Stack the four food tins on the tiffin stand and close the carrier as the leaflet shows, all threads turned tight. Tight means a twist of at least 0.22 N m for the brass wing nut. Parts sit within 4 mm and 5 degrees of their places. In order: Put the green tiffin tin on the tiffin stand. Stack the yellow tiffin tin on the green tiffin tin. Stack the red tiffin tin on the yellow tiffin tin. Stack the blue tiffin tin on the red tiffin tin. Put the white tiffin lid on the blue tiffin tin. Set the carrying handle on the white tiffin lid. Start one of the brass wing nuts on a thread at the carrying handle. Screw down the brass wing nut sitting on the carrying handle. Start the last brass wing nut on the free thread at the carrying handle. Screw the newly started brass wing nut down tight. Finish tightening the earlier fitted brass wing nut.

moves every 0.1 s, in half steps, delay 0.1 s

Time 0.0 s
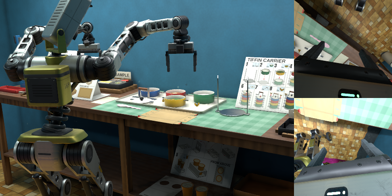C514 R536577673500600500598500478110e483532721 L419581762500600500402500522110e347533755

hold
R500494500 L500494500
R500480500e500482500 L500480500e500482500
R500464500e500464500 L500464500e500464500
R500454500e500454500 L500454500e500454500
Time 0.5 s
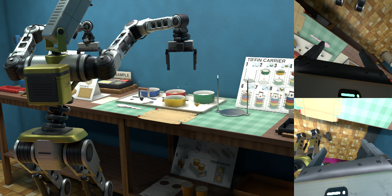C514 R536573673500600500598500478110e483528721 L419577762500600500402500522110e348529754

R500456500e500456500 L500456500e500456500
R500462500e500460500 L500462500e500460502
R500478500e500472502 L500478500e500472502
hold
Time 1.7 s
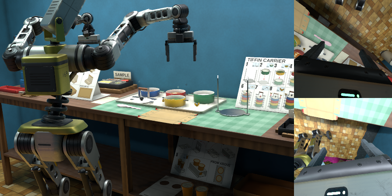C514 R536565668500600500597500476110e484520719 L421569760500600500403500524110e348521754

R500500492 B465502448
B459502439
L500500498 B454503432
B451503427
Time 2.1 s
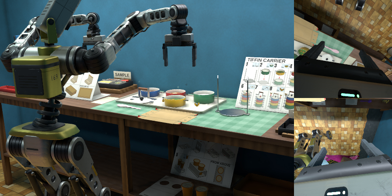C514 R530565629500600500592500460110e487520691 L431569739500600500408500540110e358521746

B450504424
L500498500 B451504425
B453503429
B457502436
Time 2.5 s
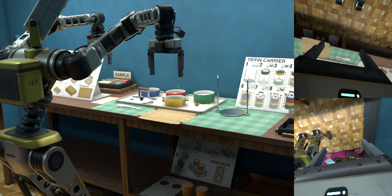C514 R512565579500600500581500441110e483519649 L440569708500600500419500559110e370521731

B463502444
B470502455
L499502504 B479501467
L499502504 B488500481
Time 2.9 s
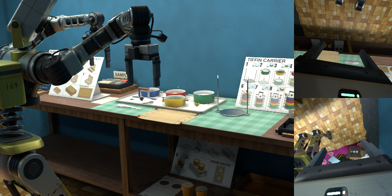C514 R491565545500600500570500428110e473519615 L441569684501600500430500572110e378520717

R503500505 B497500492
L501502504 B507500492
B517500483
B526499471
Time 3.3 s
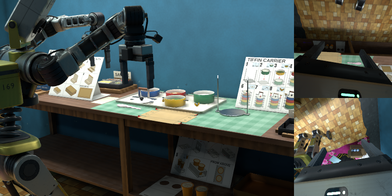C514 R490565543500600500568500427110e472520613 L444569683501600500432500574110e379521717

R502502499 B535498460
L502500499 B543498451
B551498443
B557497436
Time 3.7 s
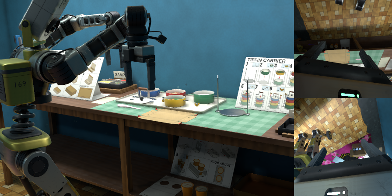C514 R492565538500600500558500419110e482520610 L464569683501600500442500582110e401521724

R500502498 B562496429
R500502498 B565495425
L500500498 B568495422
L500500498 B569495421
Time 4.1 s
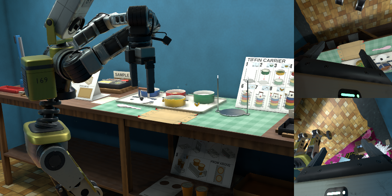C514 R494565530500600500539500408110e499519602 L497569677500600500461500592110e443521730

B569495421
B568495423
B565495426
B561496431
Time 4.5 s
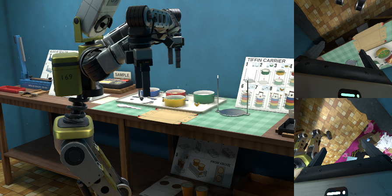C514 R494565520500600500517500401110e516519589 L532569662500600500483500599110e492521727

B555497437
B549497444
B541498453
B533499463
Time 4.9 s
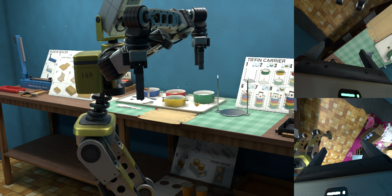C514 R492565512500600500497500400110e529519573 L557569644500600500503500600110e536521713

B524500473
R500498502 L497498503 B515500483
R502500500 L499500504
hold
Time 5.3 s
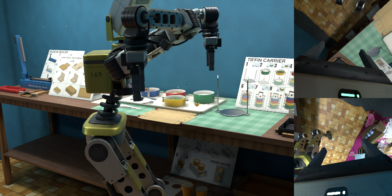C514 R492565510500600500491500400110e531520569 L564569638500600500509500600110e546521708

hold
hold
hold
L501508521500490500460
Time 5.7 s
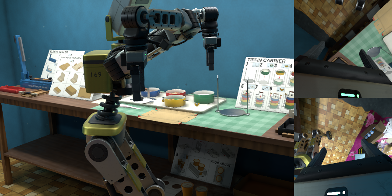C514 R492565510500600500492500400110e531520569 L564569638500600500509500600110e546521708

L501516546500476500460
L504528575500460500460
L505538596500448500460
L503542612500442500467
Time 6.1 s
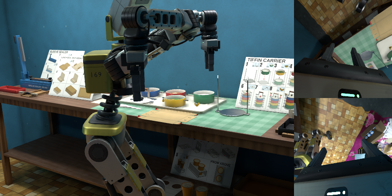C514 R492565510500600500492500400110e532520569 L564573650501600500487500599039e546522717

L504544616500440502500e468516603
L503544618500438502500e459516599
L504544616502438500500
L504544616502438500500
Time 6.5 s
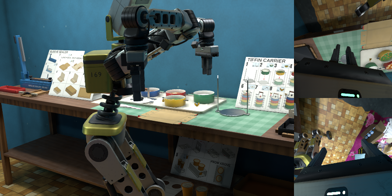C514 R492565510500600500492500400110e532520569 L565583675500600499444501583020e539525740

L503544618500438500500
L503544618500438500500
L504546616502438500500e437536569
L506546617502438500500e435536560
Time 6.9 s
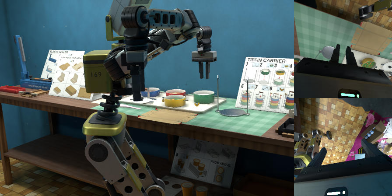C514 R492565510500600500492500400110e532520569 L567593700501600499413501549020e528534759

L506544617502438500500e435540554
L505544619502438500500e437542546
L503544618502438500500e439540538
L504544616500438500500
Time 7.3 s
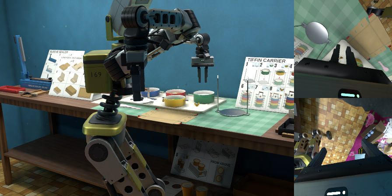C514 R492565510500600500492500400110e532520569 L568603729500600500400500499020e511544773

L504544616500438500500
L506546617502438500500
L506546617502440500500
L504544614502440500500
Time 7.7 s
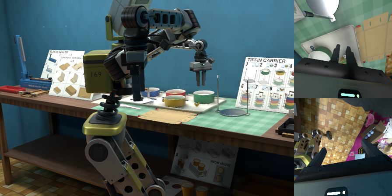C514 R492565510500600500492500400110e532520569 L569613754500600500411500454020e501551777

L504542608502442500500
L505536594502450499500
L504530575500460498500
L503522552500474498500
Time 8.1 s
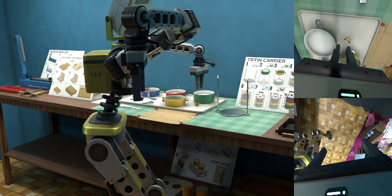C514 R492565510500600500492500400110e532520569 L570621775500600500434500424020e499553778

L502514533502484500500
L502504515502492500500
hold
L500500500
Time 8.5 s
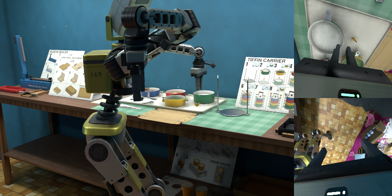C514 R492565510500600500492500400110e532520569 L570623779500600500441500420020e500554777

hold
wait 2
L500512498
L499526498
L498538500498500500500
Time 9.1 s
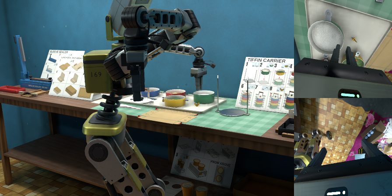C514 R492565510500600500492500400110e532520569 L570624779500600500440500420020e500554777

L500540500
L500536500
L500530500
L500518502
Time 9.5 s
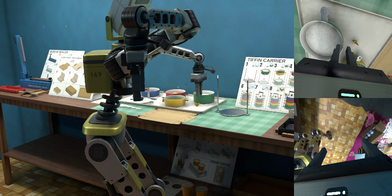C514 R492565510500600500492500400110e532520569 L570632779500600499440500420020e502555777

hold
hold
L500498498500500500480
hold
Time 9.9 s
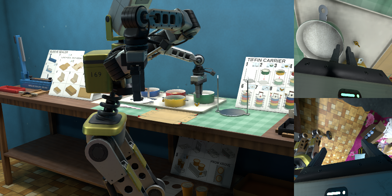C514 R492565510500600500492500400110e532520569 L570634779500600499440500420020e502555777

L500500500
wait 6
L498500501
hold
hold
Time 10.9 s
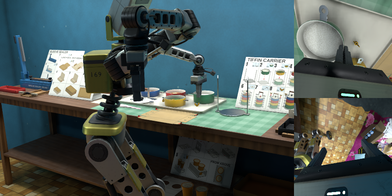C514 R492565510500600500492500400110e532520569 L570634779500600500440500420004e502555777

hold
L500480498
L501456494
L514430479502498499500
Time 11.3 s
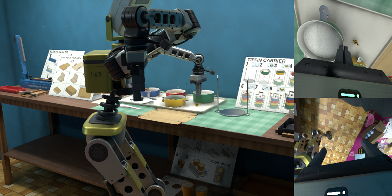C514 R492565510500600500492500400110e532520569 L570632779499600499440499420004e502555777

L520412462
L528404447
L529406441500498500500
L530408437
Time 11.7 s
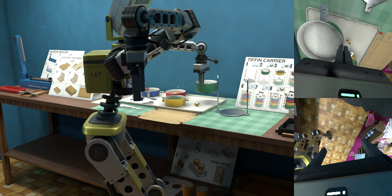C514 R492565510500600500492500400110e532520569 L575612769499600500442499419004e503551776

L530408437500498498500
L530408437500498498500
L531410436
L534416432502498500500
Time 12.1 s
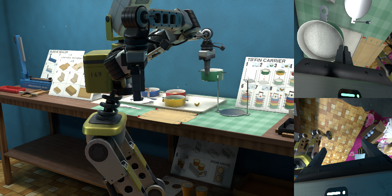C514 R492565510500600500492500400110e532520569 L580595757500600499443499418004e509547774

L537426425502496500500
L542444416500496498500e556458458
L544464408500496498500
L545482404
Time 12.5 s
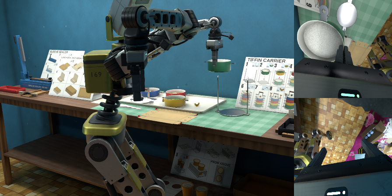C514 R492565510500600500492500400110e532520569 L589580737499600499446499416004e523537764

L545498404500498498500
L539504417500496498500
L532504432
L522500452502498499500
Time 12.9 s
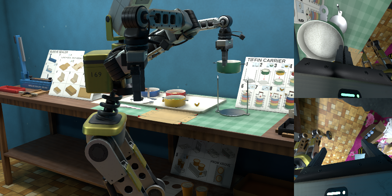C514 R492565510500600500492500400110e532520569 L597581720499600499447499415004e532535755

L516500471
L507500487
hold
hold
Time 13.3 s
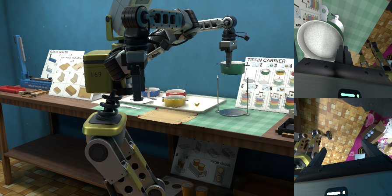C514 R492565510500600500492500400110e532520569 L599581715499600499448499415004e537535749

hold
L500496500
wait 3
L500516500503500497500
L500536500
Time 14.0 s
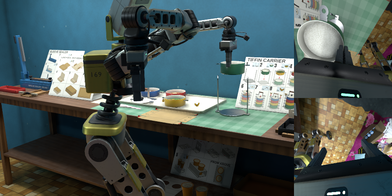C514 R492565510500600500492500400110e532520569 L599581715500600500448499415004e537535750

L498552500
L499552498502500499500e501514504
L499542498e501510502
L498526500e502506500
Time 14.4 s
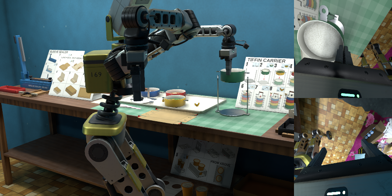C514 R492565510500600500492500400110e532520569 L599593714501600501448501415004e537538751

L498512500e500504502
hold
hold
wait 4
L501498502502500500500
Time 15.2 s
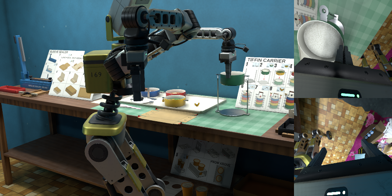C514 R492565510500600500492500400110e532520569 L599595714501600501448501415004e537540751

L503500503
L502508500
L500512500
L500514500
